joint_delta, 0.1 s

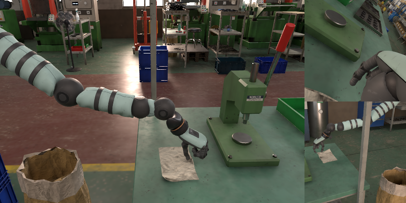R joints 8 46 43 -1 -50 0, 732 -82 870, 3 0 -100, 99 -12 3, 22, tips 15 21 124, 23 72 125, 5 44 74, -11 40 66, -27 37 59. Torso joints 313. Base. Camera 569 -749 1409, 1 91 -42, 100 -1 -1

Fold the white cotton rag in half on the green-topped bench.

R496462618522437509507t500494500i501506500m500500500r500500500l500500500 B500500500
